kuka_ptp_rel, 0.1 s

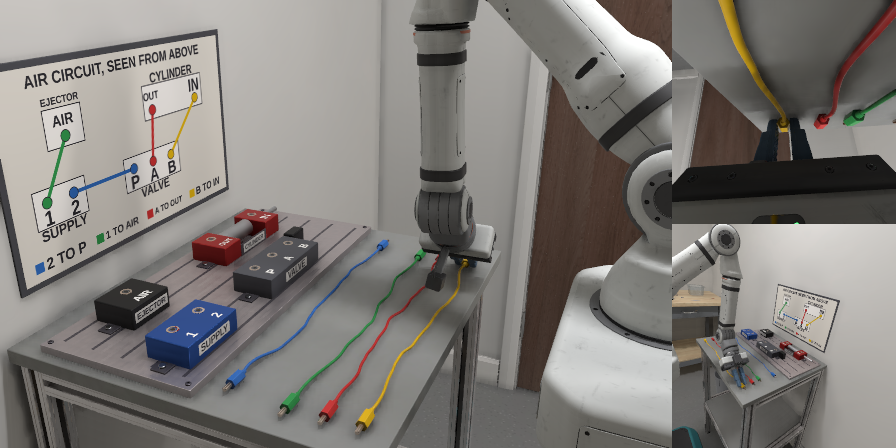R joints 15 42 142 -109 50 5, 359 -244 15, 1 -75 -67, 100 2 -1, 14. Torso joints 544. Base. Camera 110 783 495, 41 -84 -37, -90 -43 -1

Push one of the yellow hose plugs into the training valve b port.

PTP_REL {A1 0.27, A2 -1.38, A3 0.32, A4 0.60, A5 -0.32, A6 -1.32}
GRIP(0.4)
